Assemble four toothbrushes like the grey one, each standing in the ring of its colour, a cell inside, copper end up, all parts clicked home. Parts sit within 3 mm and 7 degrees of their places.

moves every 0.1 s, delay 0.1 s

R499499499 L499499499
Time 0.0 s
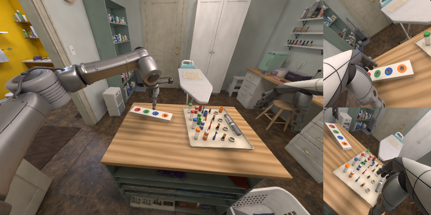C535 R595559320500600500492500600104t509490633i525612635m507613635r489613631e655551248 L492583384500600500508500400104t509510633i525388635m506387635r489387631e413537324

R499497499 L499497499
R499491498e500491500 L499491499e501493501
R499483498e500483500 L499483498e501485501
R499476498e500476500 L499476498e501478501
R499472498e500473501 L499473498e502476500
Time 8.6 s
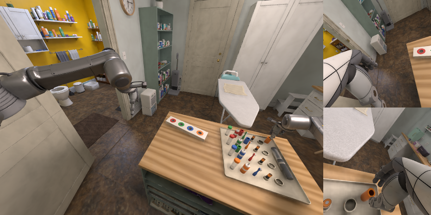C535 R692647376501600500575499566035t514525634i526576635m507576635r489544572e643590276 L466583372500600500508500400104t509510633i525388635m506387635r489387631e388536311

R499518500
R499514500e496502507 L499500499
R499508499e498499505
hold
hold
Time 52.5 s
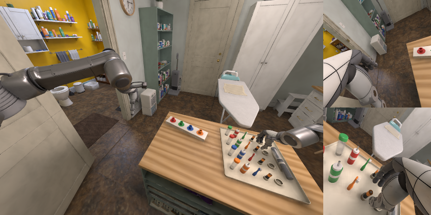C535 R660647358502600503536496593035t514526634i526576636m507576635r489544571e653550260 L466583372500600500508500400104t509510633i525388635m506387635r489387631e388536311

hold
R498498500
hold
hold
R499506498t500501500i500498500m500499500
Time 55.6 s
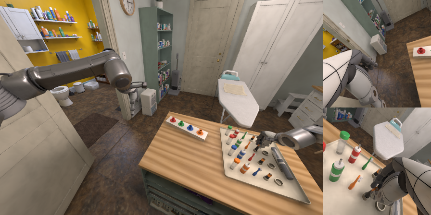C535 R659648358502600503536496593006t517539634i526560635m506562635r489544566e653550260 L466583372500600500508500400104t509510633i525388635m506387635r489387631e387536311

R478454507t500509497i499496499m500495497r500501497
R467460512t500510497m500494497r500501497
R458470516t500510497
R452481518t500510497i499496499r500501498
R449491520500499500500t500510497
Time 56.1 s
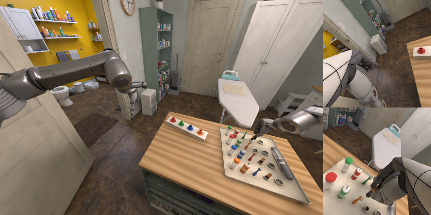C535 R646627364502600503536496593005t517540634i526559635m507562635r489545562e652542260 L466583373500600500508500400104t509510633i525388635m506387635r489387631e388537311

R448498520t500510497r500501499
R448503520t500510497r500501499
R448506519500499500500t500510497
R448508519t500510497
R448509520t500510497
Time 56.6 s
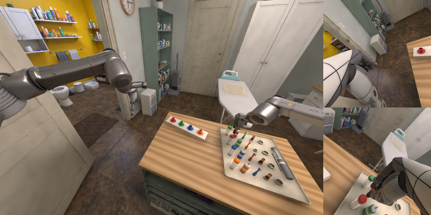C535 R619627375502600503535496594005t517540634i526559635m507562635r489546560e650555274 L466583372500600500508500400104t509510633i525388635m506387635r489387631e388536311

R448509520t500510497
R448508519500499500500t500510497
R448508519t500510497
R451508518t500510497
R456509516t499510497
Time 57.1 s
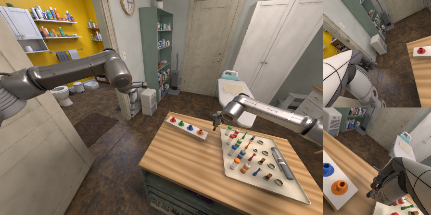C535 R589633387501600503534497594005t517540634i526559635m507562635r489546560e636571297 L466583372500600500508500400104t509510633i525388635m506387635r489387631e388536311

R465509512501499500500t499510497
R476510508t499510497
R486508504t499510497
Rt499510497
Rt499510497
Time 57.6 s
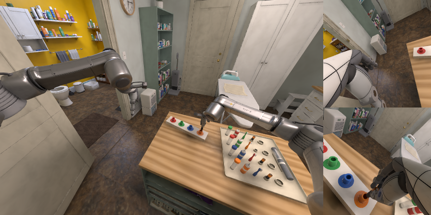C535 R576638392501600503533496594005t517540634i526559635m507562635r489546560e629577305 L466583372500600500508500400104t509510633i525388635m506387635r489387631e388536310

Rt499510497
Rt499510497
Rt499510497
Rt499510497
R500499498t499510497
Rt499510497
Rt499510497
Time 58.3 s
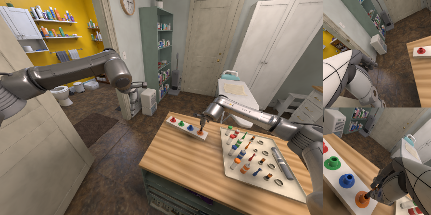C535 R576638392501600504533496594005t517540634i526559635m507562635r489546560e629577304 L466583372500600500508500400104t509510633i525388635m506387635r489387631e388536310

Rt499510497
Rt499510497
Rt498510497
R498500499t498510497
R497501499t498510497
R497502498t498510496
R498504498t498510496
R499506499t498510497
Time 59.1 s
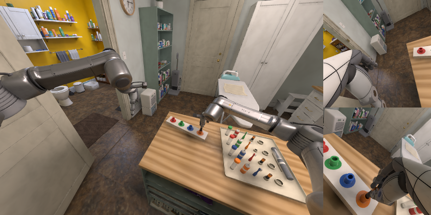C535 R575639392501600504533496594005t517540634i526559635m507562635r489546560e629578305 L466583372500600500508500400104t509510633i525388635m506387635r489387631e388536310

R500505499t498510497
R499503499t498510497
Rt498510497
Rt498510497
R500498498t498510497
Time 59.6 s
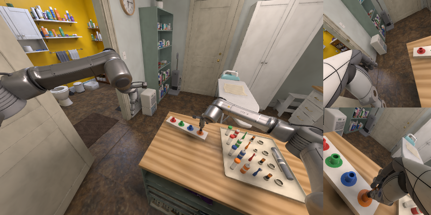C535 R575642392501600504533496594005t517540634i526559635m507562635r489546560e628579305 L466583372500600500508500400104t509510633i525388635m506387635r489387631e388536310

R500500498t498510497
R500510499t498510497
R499519499t498510497
R499516499t497510497
R500508498t497510497
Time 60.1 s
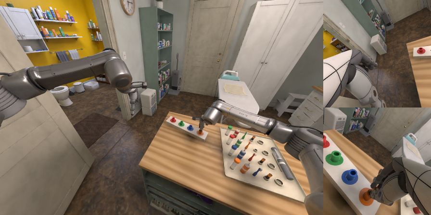C535 R575647392501600503533496594005t517539634i526559635m507562635r489546560e627581305 L466583372500600500508500400104t509510633i525388635m506387635r489387631e388536310

Rt497510497
R499499499t497510497
Rt497510497
R499499499t497510497
Rt498508497i499497499m500495498
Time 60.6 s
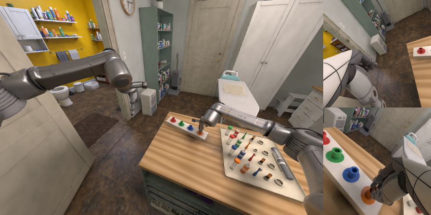C535 R575649392501600504533496594005t517539634i526559635m507562635r489546560e627582305 L466583372500600500508500400104t509510633i525388635m506387635r489387631e388536310

Rt499503499i500499499m500498499
R499497499t500499500i500501500m500501500
R499498499
Rt500499500i500501500m500501500
Rt500499500i500501500m500501500
Rt500497500i500503500m500503500
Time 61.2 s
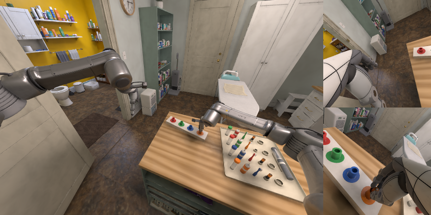C535 R575649392501600504533496594008t516538634i526561635m507564635r489546560e627582305 L466583372500600500508500400104t509510633i525388635m506387635r489387631e388536310

R500497499t499494500i500509500m500507500r500499503
R500494498m500506500r500499506
R502485497m500503500r500499507
R506477494r500499506
R520478484r500499505
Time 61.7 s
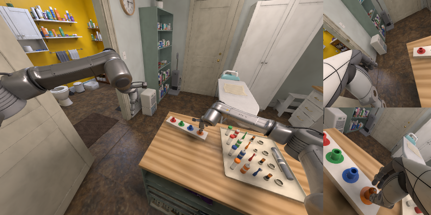C535 R575646392501600504533496594022t515532634i526569635m507570635r489545565e628580304 L466583372500600500508500400104t509510633i525388635m506387635r489387631e388536310

R534485474r500498504
R542491468r500499503
R545495466
R546497466
R545497467
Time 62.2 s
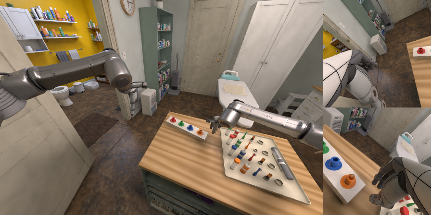C535 R593639379501600504533496594022t515531634i526570635m507570635r489543571e642569289 L466583372500600500508500400104t509510633i525388635m506387635r489387631e388536311

R544497467
R544497467
R545496466499501500500
R545496466
R545497467
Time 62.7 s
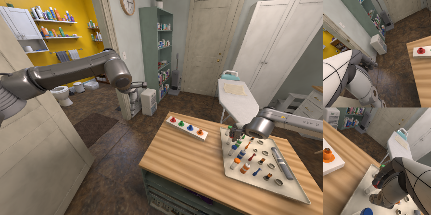C535 R617638362501600504534496594022t515531634i526570635m507570635r489544571e651552268 L466583372500600500508500400104t509510633i525388635m506387635r489387631e388536311

R545497467
R545499467
R543502467
R538509470
R532516475
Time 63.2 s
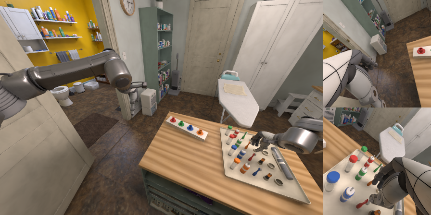C535 R641638344501600503534496594022t515531634i526570635m507570635r489544571e652534254 L466583373500600500508500400104t509510633i525388635m506387635r489387631e388537311

R521521484
R510521491
R503513496
R499504498
hold
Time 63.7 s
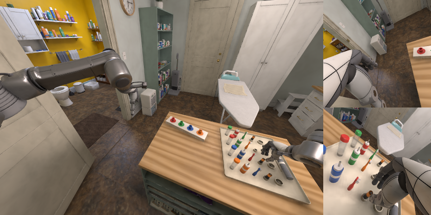C535 R651647337501600503534497594022t515531634i526570635m507570635r489544571e652535252 L466583373500600500508500400104t509510633i525388635m506387635r489387631e388537311

hold
hold
hold
R499506499
R499513499
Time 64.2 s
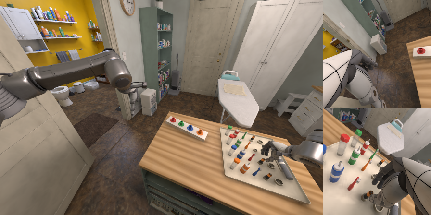C535 R652648337501600503534497594022t515531634i526570635m507570635r489544571e652535253 L466583373500600500508500400104t509510633i525388635m506387635r489387631e388537311

R499515498
R499512498
R499506499
hold
hold
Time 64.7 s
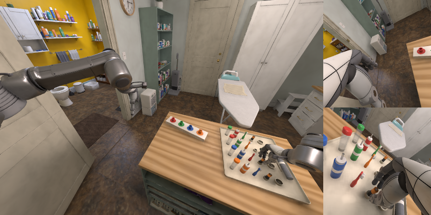C535 R651654337501600503534497594022t515531634i526570635m507570635r489544571e653540254 L466583373500600500508500400104t509510633i525388635m506387635r489387631e388536311

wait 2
Rt500502500i500499500m500498500
R499499498t501505500i500496500m500495500
Rt501505500
R498499498t501505500i500496500m500495500
Rt501505500i500496500m500495500
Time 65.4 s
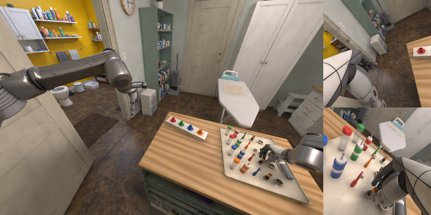C535 R651654337501600503534497594014t516536634i526566635m507565635r489544571e653540254 L466583373500600500508500400104t509510633i525388635m506387635r489387631e388537311

Rt501504500i500496500m500495500
Rt500502500i500495500m500497500
Rt500499499i500495500m500500499
Ri500495500
Rt500503499i499500500m500498499
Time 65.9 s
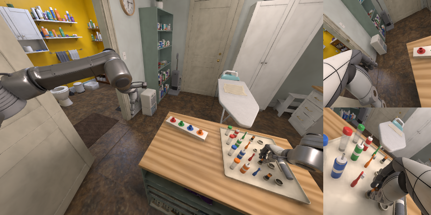C535 R651654337501600503534497594008t516537634i526560636m507563635r489544571e653540254 L466583373500600500508500400104t509510633i525388635m506387635r489387631e388537311

Rt501508498i499500499m500496499r500500499
Rt501512498i499498499m500495499r500500497
Rt501510498
Rt501508498i499496499m500494498r500500497
Rt500507498i499495498r500500497
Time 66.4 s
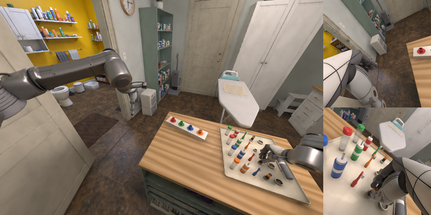C535 R651654337501600503534497594006t517540634i526561636m507562636r489544569e653540254 L466583373500600500508500400104t509510633i525388635m506387635r489387631e388537311

Rt500508498r500500497
Rt501509497r500500497
Rt501509497i499497499m499494497r500501497
R499497498t501510497r500501497
R499489498t501510497r500501497
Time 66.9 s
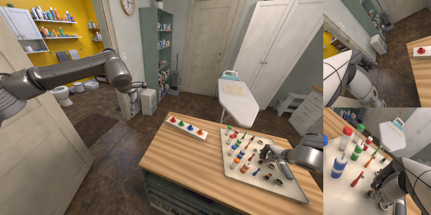C535 R651654337501600503534497594005t517539634i525560635m507562636r489544564e653540254 L466583373500600500508500400104t509510633i525388635m506387635r489387631e388537311

R498479499t500510497
R496467501t500510497r500501498
R492459503t500510497m500494497
R483457509t500511497i499496499m500493497r500501499
R474460516t500511496i499495498r500501499
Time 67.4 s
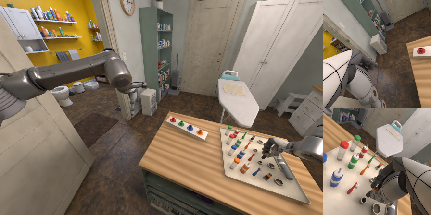C535 R648637339502600503534496594005t517539634i525560635m506561635r489546561e650528251 L466583373500600500508500400104t509510633i525388635m506387635r489387631e388537311

R466469524t500511497
R459480528t500511496
R456490530t500511497i499496499
R456496530501499500500t500511497
R456500531t500511497
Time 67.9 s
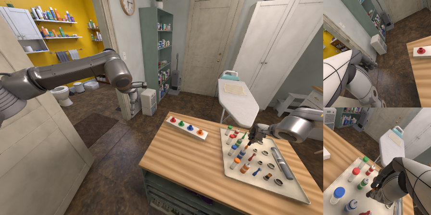C535 R627628354501600503534497594005t517539634i525560635m506561636r489546560e652538258 L466583373500600500508500400104t509510633i525388635m506387635r489387631e388536311

R455502531t500511496
R454504530500499500500t500511496
R455504530t500511496
R455504531t499511497m500492496
R455504531t499511497
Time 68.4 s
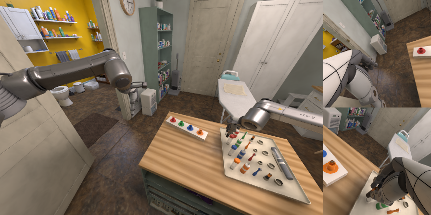C535 R606630370501600503533497594005t517540634i525560636m506561636r489546560e650556274 L466583372500600500508500400104t509510633i525388635m506387635r489387631e388536311

R455504530t499511497
R455504530t499511496
R456504530501499500500t499511496
R456504530t499511496
R455504530t499511496
